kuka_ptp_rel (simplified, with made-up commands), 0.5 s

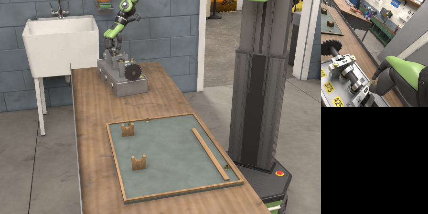R joints -56 103 83 -4 118, 420 -582 1019, 1 0 -100, 95 -31 1, 7, tips 15 31 124, 16 63 126, 7 44 70, -11 42 62. Torso joints 877. Base. Camera 1857 468 1562, -79 -44 -43, -48 88 -1

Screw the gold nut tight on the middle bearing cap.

GRIP(0.0)
SET_thumb({thumb_x -2.0, thumb_y 12.9, thumb_z -0.8})
SET_index({index_x 3.9, index_y -11.7, index_z -2.1})
